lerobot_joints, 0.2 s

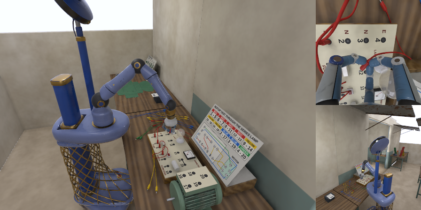R joints -23 46 -33 104 50 44 -29, 537 25 104, 5 16 -98, 98 -21 2, 6, tips 0 -14 132, 7 7 130, -7 8 131. Torso joints 585. Base. Camera 472 -1036 909, -3 88 -48, 100 3 1
{"j1.pos": -22.6, "j2.pos": 46.0, "j3.pos": -32.5, "j4.pos": 104.1, "j5.pos": 50.5, "j6.pos": 43.8, "j7.pos": -28.9, "grip.pos": 4, "thumb_x.pos": 0.0, "thumb_y.pos": -13.5, "thumb_z.pos": 132.1, "index_x.pos": 6.5, "index_y.pos": 7.0, "index_z.pos": 130.5, "middle_x.pos": -6.6, "middle_y.pos": 8.0, "middle_z.pos": 130.9, "t1.pos": 585.0, "forward.pos": 0.0, "left.pos": 0.0, "turn_left.pos": 0.0}

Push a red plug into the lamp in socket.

{"j1.pos": -5.1, "j2.pos": 43.9, "j3.pos": -18.9, "j4.pos": 108.5, "j5.pos": 65.0, "j6.pos": 43.8, "j7.pos": -58.1, "grip.pos": 0, "thumb_x.pos": 0.0, "thumb_y.pos": -4.5, "thumb_z.pos": 127.1, "index_x.pos": 0.5, "index_y.pos": 0.0, "index_z.pos": 124.5, "middle_x.pos": -0.6, "middle_y.pos": 0.0, "middle_z.pos": 124.9, "t1.pos": 584.2, "forward.pos": 0.0, "left.pos": 0.0, "turn_left.pos": 0.0}
